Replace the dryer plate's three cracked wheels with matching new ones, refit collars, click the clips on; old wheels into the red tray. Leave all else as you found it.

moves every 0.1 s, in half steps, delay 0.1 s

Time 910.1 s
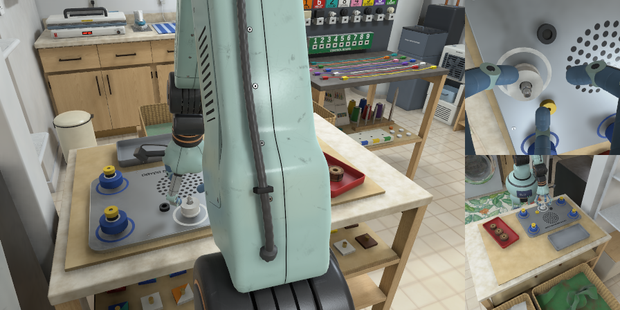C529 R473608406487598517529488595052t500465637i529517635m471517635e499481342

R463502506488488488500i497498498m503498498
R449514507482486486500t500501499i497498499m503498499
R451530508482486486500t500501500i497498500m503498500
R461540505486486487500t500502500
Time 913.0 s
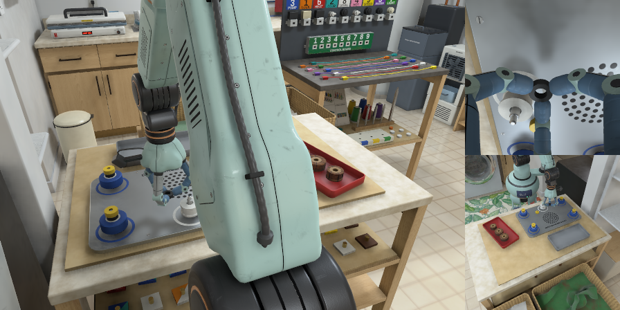C529 R465610406500600501514500599019t500481632i514508632m486508632e491488352

R555470484498500499500
R545498486
R525514493
R507516499
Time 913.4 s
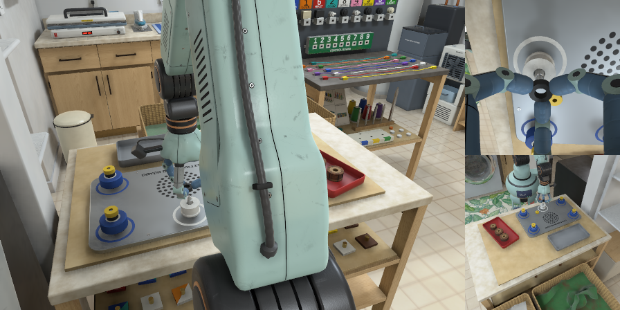C529 R476605403500600500514500599019t500481632i514508632m486508632e497482344

R500510500
hold
hold
hold
R499502502
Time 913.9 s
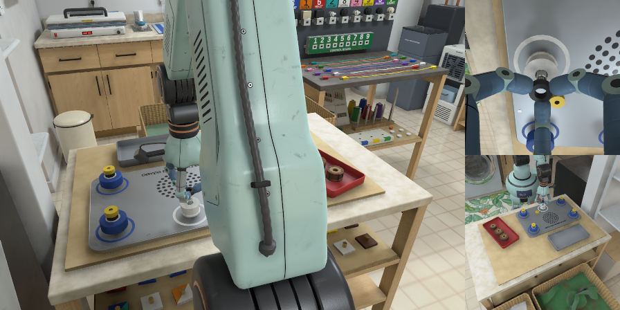C529 R476607403500600500514500599019t500481632i514508632m486508632e497483346

R497504501
R497506501i495496497m506496497
R500508500
R500510500
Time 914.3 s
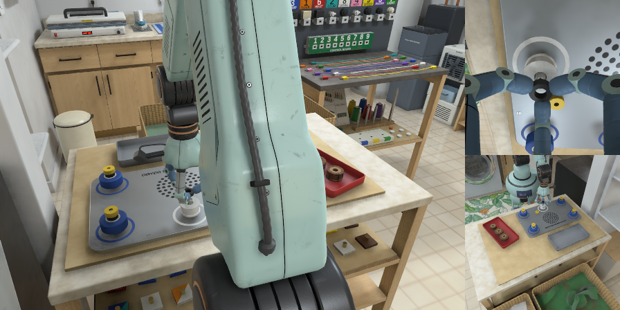C529 R476608403500600500514500599019t500481632i514508632m486508632e497483346

R500512500
R500512500
R500510500
R500510500
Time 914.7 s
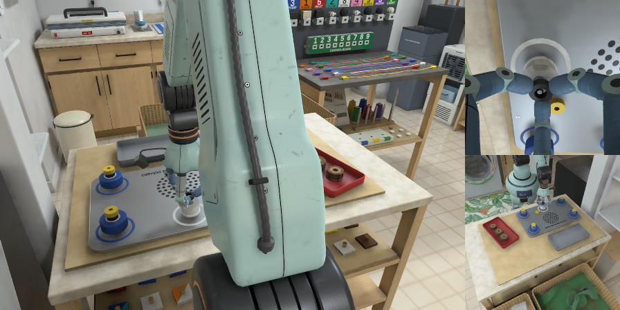C529 R476610403500600500514500599019t500481632i515508632m486508632e496484348

R500512500
R500512500
R500512500
R500508500
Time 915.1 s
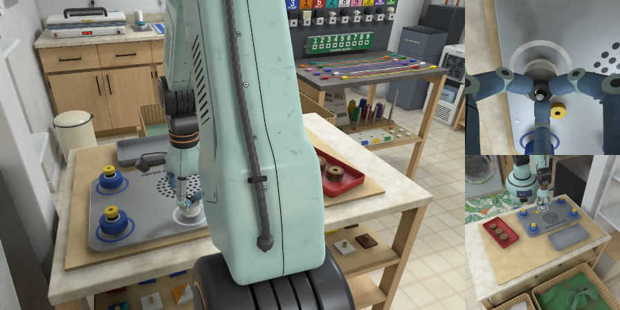C529 R476613403500600500514500599019t500481632i514508632m486508632e496485349

hold
hold
Rt500503498i496497497m505497497
R500500500t500501499i499499499m502499499
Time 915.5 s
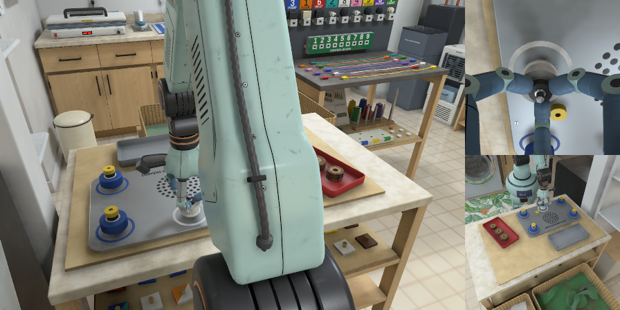C529 R476613403500600500514500599019t500481632i514508632m486508632e496486350

Rt500499500i501501500m499500500
Rt500497500i503502500m497502500
Rt500495500i504503500m496503500
R500496500t500491500i509505500m490506500
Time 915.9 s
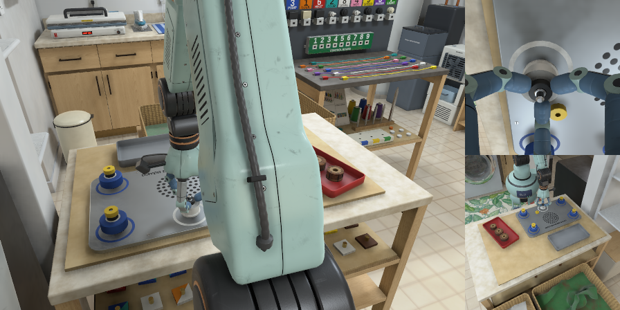C529 R476613403500600500514500599024t500478632i517509632m484509632e496485350

R500476500t500495500i507504500m492505500
R501458503m495503500
R515466515i502502501
R533486529t500500501
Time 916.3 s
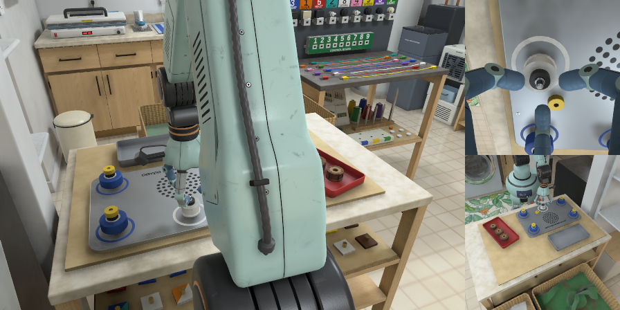C529 R476608404500600500513500599040t500472632i524513632m476514632e497484347

R544508540
R545526543
R541536537
R530534528
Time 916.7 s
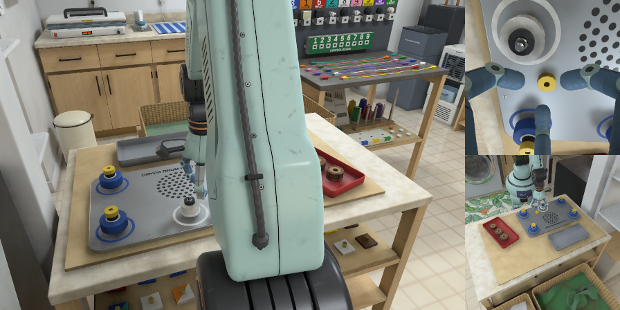C529 R486610412500600499514501599040t500472633i524514633m476514632e499486351

R515528515
R505520504
hold
R498502499
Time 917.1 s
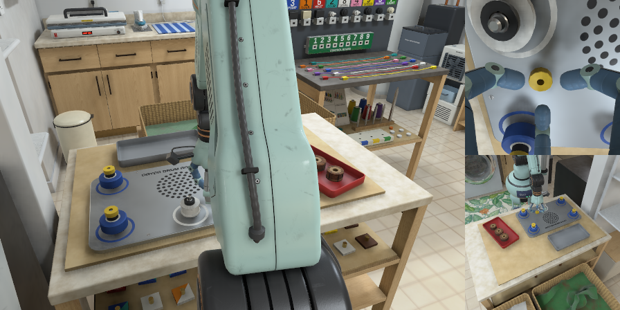C529 R489616415500600500514500599040t500472633i524514633m476514632e500490357

hold
R500500500
R500502500t500506500i496497500m504498501
R502512501
R504524502i495497500m504497500
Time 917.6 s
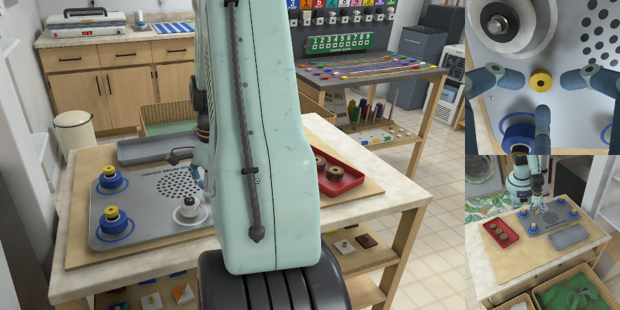C529 R488616415500600500514500599038t500473633i524514633m476514632e500490357

R502524501t500503500i495498500m505497500
R500520500t500503500i495498500m505497500
R500510500i495497500m505497500
Rt500499499i499499499m501500499
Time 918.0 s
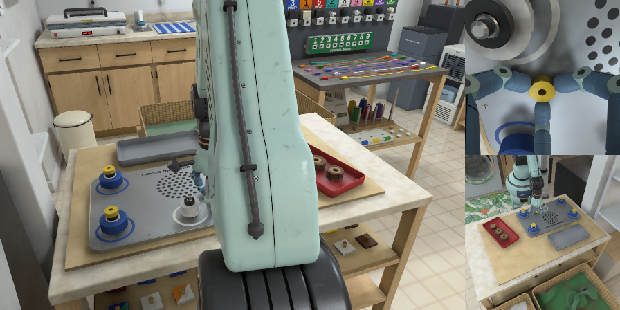C529 R489621415500600500514500599026t500479633i518510633m482510633e499492360

Rt500509494i487492491m513493491
Rt500519487i476486478m524486478
Rt500524481i470483468m530483468
Ri471484469
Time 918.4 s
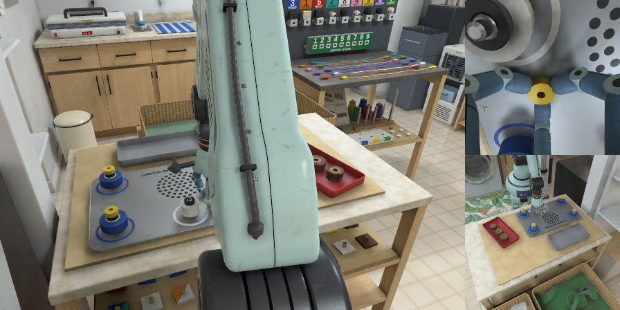C529 R489621415500600500514500599022t500480632i516509632m484509632e499492360

hold
R500498500
R500486500i471483469
R498470499
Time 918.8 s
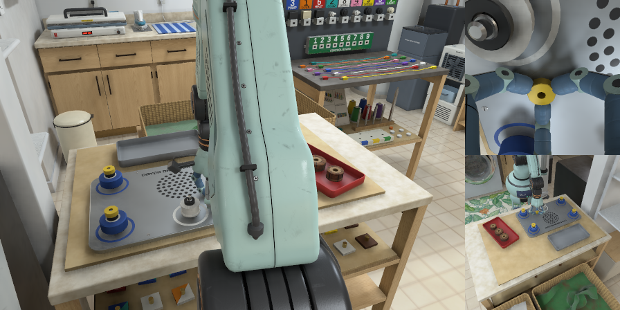C529 R489621415500600500514500599022t500481632i516509632m484510632e499492360

R492450492
R481438483
R464438467
R448446454
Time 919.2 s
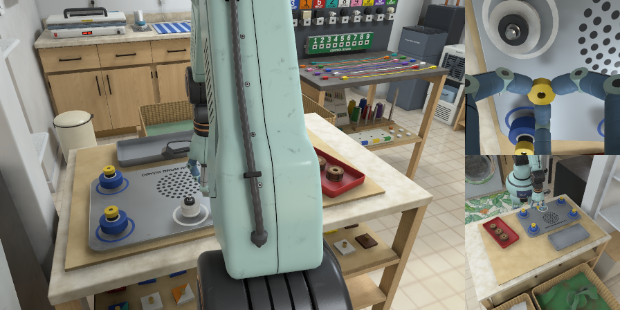C529 R486609413500600500514500599022t500481632i516509632m484510632e500487353

R450474453
R461500464
R476514479
R492518492
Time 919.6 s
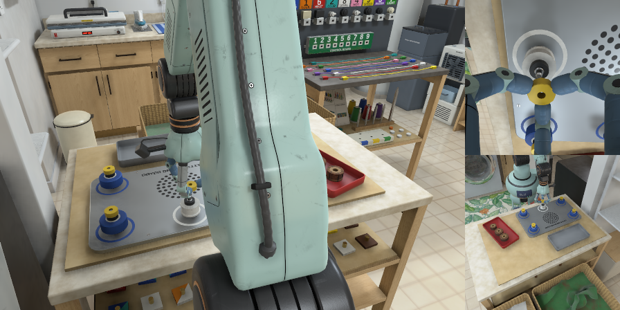C529 R476605403500600500514500599022t500481632i516509632m484510632e498482345

hold
hold
R499500502
hold
hold
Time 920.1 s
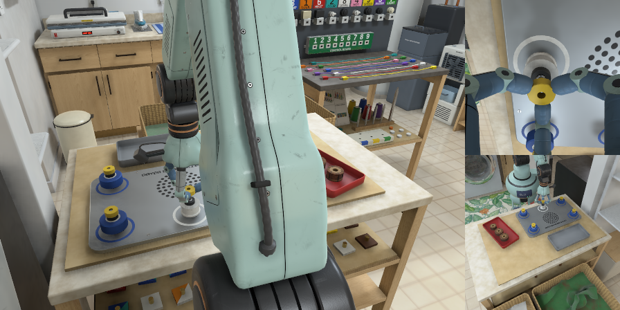C529 R476607403500600500514500599022t500481632i516509632m484510632e497483346

hold
R501504498
R501510498
R500512500
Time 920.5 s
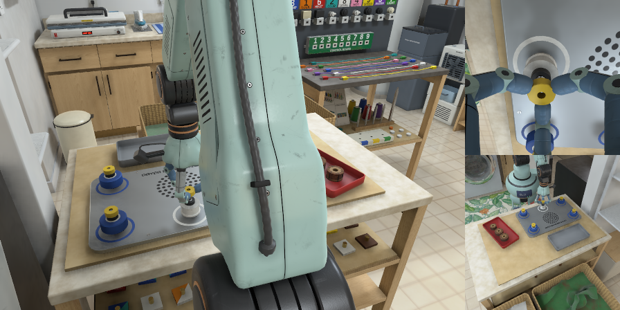C529 R476608403500600500514500599022t500481632i516509632m484510632e497483346

R500510500
R500510500
R500512500m529482469
R500518500
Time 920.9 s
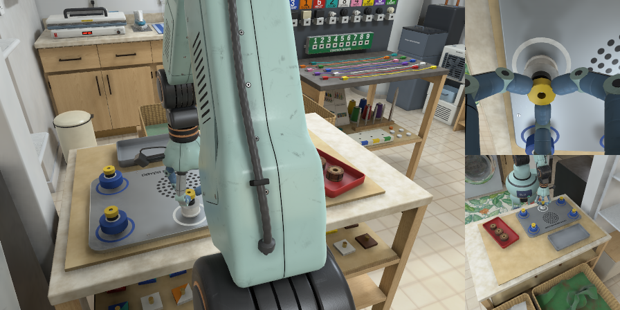C529 R476609403500600500514500599022t500481632i516509632m484510632e497484347

R500524500
R500520500
R500526500
R500532500
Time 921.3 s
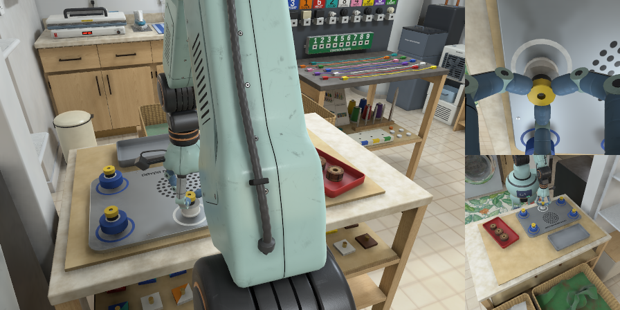C529 R476611403500600500514500599022t500480631i516509631m483510631e496484348

R500536500
hold
R500532500t500524484i471483472m530483471
R500524500
R500514500
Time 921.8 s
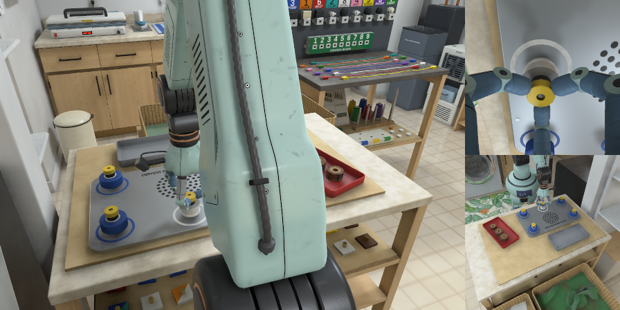C529 R476612403500600500514500599023t500479630i516509630m483509630e496485349

R500504500
R500496500
R500494500
Rt500524482i471483469m530483469
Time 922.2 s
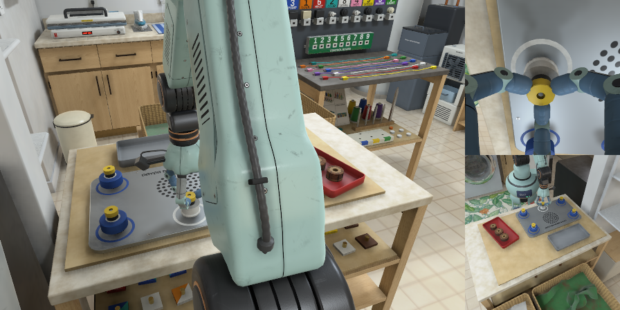C529 R476611403500600500514500599022t500480631i516509631m483509631e496485348

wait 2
R500498500t500513491i482490486m518490486
R500500500t500499500i499500500m501500500
R500502500t500498500i501501500m499501500
Rt500496500i504502500m497502500
Rt500490500i509505500m491505500
R500498500t500485505i521512512m479513512
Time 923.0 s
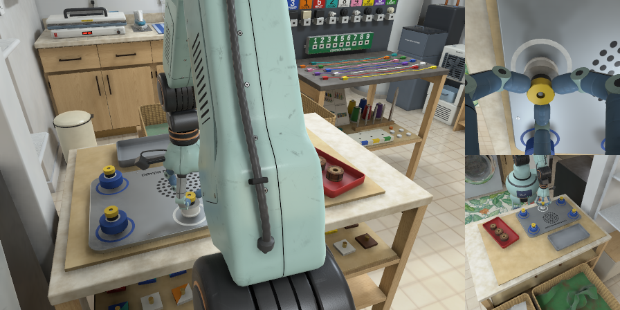C529 R476611403500600500514500599026t500477632i517510632m482510632e496484348

R500482500t500484512i518511513m482511513
R503464499t500489512
R524448495t500495507i503502503m497501503
R549436492
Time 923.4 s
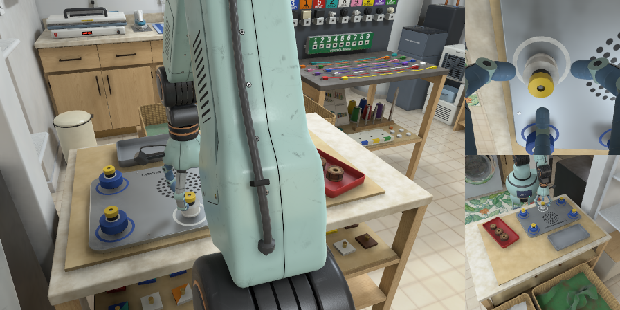C529 R476607403500600500514500599069t500459643i537521644m462522644e497483345

R567432490
R577434487t500499500
R584436486t500499500
R584440486
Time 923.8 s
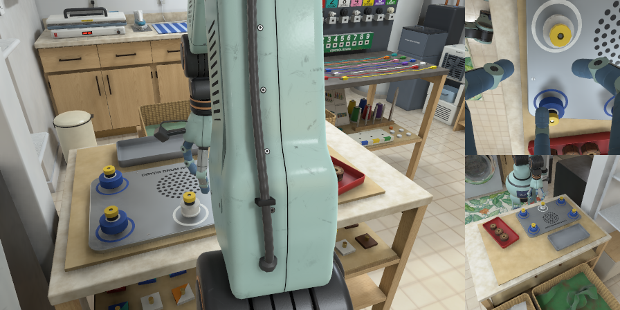C529 R490592401500600500514500599070t500458645i537521645m462521645e504477333

R586442487
R583450488
R567470491
R549486492
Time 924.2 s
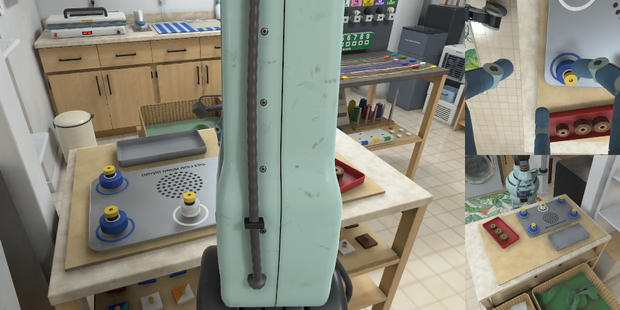C529 R508580397499600500514500599070t500457645i537521645m462521645e507473322

R526496496
hold
R500500500500500500500
hold
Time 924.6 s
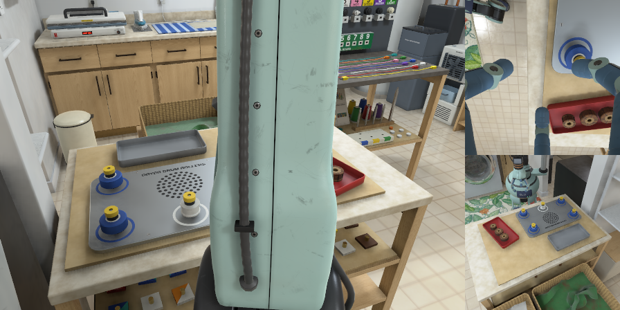C529 R515578396500600500514500599070t500457645i537521645m462521645e507473321

hold
hold
hold
hold
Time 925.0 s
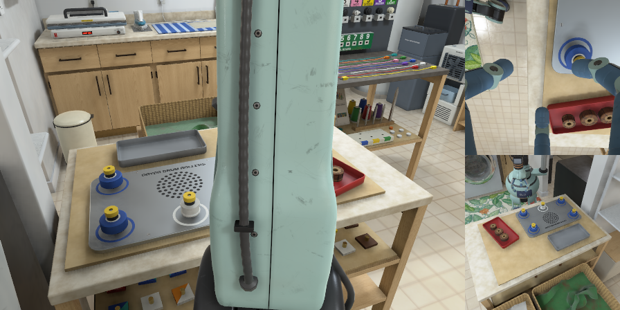C529 R515578396500600500514500599070t500457645i537521645m462521645e507473321

hold
hold
hold
hold
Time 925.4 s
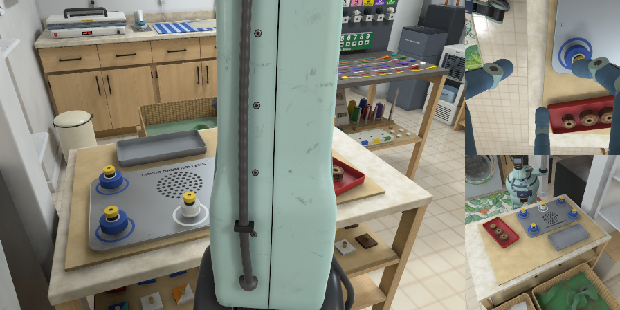C529 R515578396500600500514500599070t500457645i537521645m462521645e507473321

done
